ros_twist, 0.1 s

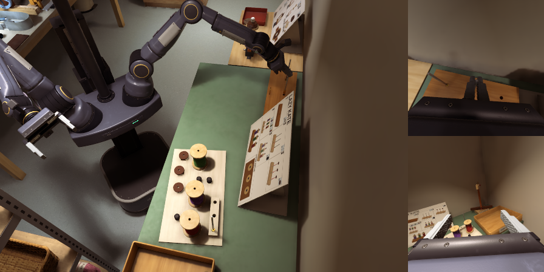R 432 -219 400, 94 32 -7, 32 -94 -9, 110. L 456 765 178, 42 54 -73, 78 -62 0, 5. Camera 1125 -69 1089, -52 28 -81, 54 84 -6

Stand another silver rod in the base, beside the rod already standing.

right_twist: {linear: {x: 0.000, y: 0.000, z: 0.000}, angular: {x: 0.00, y: 0.00, z: 0.00}}
right_gripper: {position: 0.110}
left_twist: {linear: {x: 0.002, y: 0.002, z: -0.034}, angular: {x: 0.00, y: 0.00, z: 0.00}}
left_gripper: {position: 0.000}
